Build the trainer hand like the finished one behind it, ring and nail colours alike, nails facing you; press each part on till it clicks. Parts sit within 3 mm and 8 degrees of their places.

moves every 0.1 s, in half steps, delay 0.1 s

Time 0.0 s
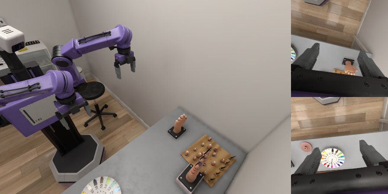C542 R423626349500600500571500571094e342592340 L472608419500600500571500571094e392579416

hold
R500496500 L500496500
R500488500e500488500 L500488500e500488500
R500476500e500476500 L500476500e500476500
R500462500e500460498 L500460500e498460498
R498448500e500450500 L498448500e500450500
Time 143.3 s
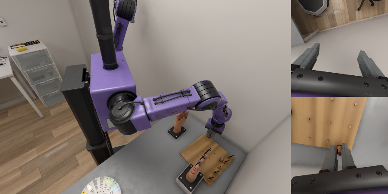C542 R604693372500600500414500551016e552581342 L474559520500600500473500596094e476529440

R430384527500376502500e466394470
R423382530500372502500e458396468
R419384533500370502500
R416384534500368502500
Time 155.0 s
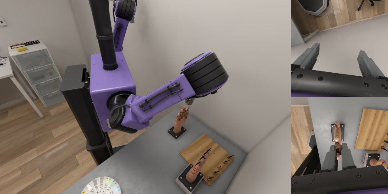C542 R564640393501600499577499436016e536548323 L474559520500600500473500596094e475529440

hold
R500506500
hold
hold
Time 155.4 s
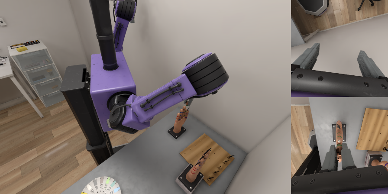C542 R563642394500600500577500437016e537548325 L474559520500600500473500596094e475529440

hold
R502506502
R503512503
R503522503
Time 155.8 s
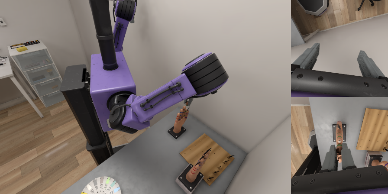C542 R563642394500600500577499437016e537548325 L474559520500600500473500596094e475529440

R502528502e508506512
R500530502e508508512
R498530500e508508510
R498526500e508510508
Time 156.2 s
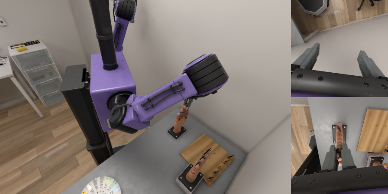C542 R563646395500600500577499437016e538550326 L474559520500600500473500596094e475529440

R500524498e507508506
R500520498
R500516498
R500512498
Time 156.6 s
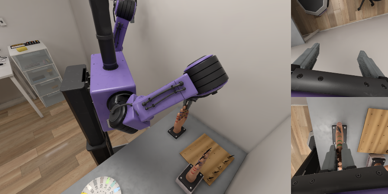C542 R563650395500600500577500437016e539551327 L474559520500600500473500596094e475529440

hold
hold
hold
R498518498
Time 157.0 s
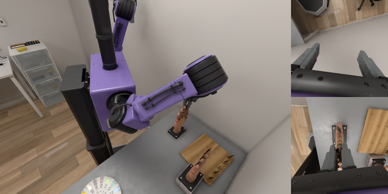C542 R563650395501600500577499437016e539551328 L474559520500600500473500596094e476529440

R498524498
R497528495
R497528495500500502500
R497526495
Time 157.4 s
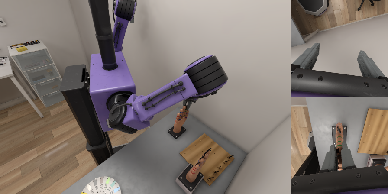C542 R563651395501600500577499436016e539551328 L474559520500600500473500596094e476529440

R499524496
R498514498
R500506500
R500500500
R500498500
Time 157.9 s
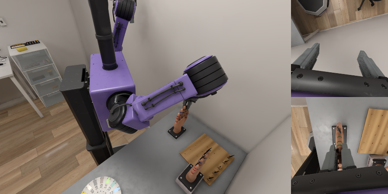C542 R563651395501600500577499436015e540552327 L474559520500600500473500596094e476529440

R500496500
hold
hold
hold
R500496500500500500512
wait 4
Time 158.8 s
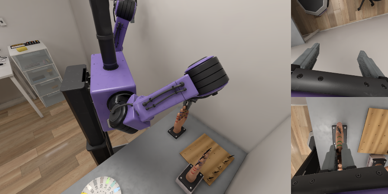C542 R563651395500600500577500436015e540552328 L474559520500600500473500596094e475529440

hold
R498500500
hold
R500490500
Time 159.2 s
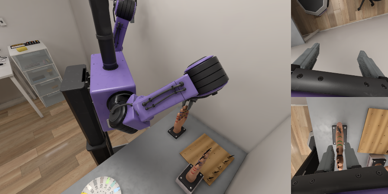C542 R563651395500600500577500436027e539552327 L474559520500600500473500596094e475529440

R500470500
R503440497
R509414488502504498500
R528422465504508499504e473474449
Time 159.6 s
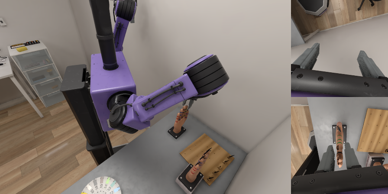C542 R564646394500600500577500436027e538550326 L474559520500600500473500596094e475529440

R557460431509514498500e483492429
R582510402511516498500e498516420
R598552387511516496500
R600576383509516496500
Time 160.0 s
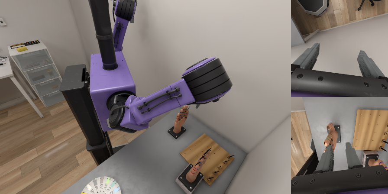C542 R572639384501600504573502431031e535548317 L474559520500600500473500596094e475529440

R598590385509514496500
R593596388507514495500
R590598391507514495500
R590602393507514495500
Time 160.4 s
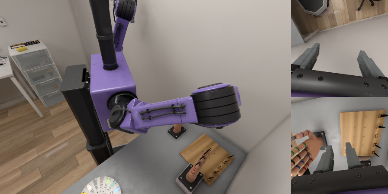C542 R588653367504599509567505426031e539557305 L474559520500600500473500596094e475529440

R590606393507512495500
R590610395507512495500
R589610397505512495500e527584481
R583606404505512495500e525580491
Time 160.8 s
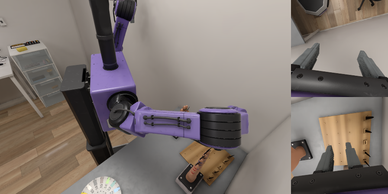C542 R602669350506599513562507422031e542569299 L474559520500600500473500596094e475529440

R577598415505510495500
R563584430505510495500
R551566448
R534546467
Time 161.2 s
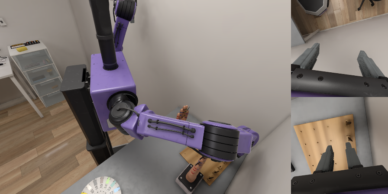C542 R613685337508598516558508419031e546581298 L474559520500600500473500596094e475529440

R520526484
R508510494500502498500
R502502500
hold
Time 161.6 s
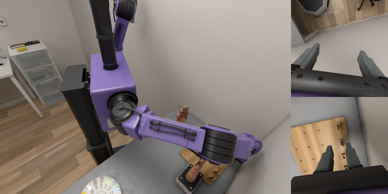C542 R616689333509598516556508418031e548587298 L474559520500600500473500596094e475529440

hold
R502516502
R502532502
R502544502
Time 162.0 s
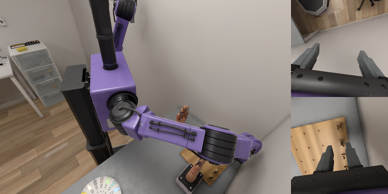C542 R617690334510598516556508418031e548587298 L474559520500600500473500596094e475529440

R500544500
R500534500
R500524500
hold
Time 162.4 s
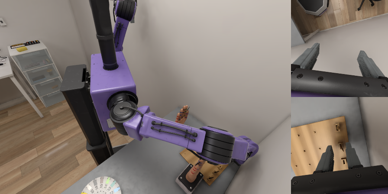C542 R617696334510598516556508418031e549592300 L474559520500600500473500596094e475529440

hold
hold
R500500500500500500469
hold
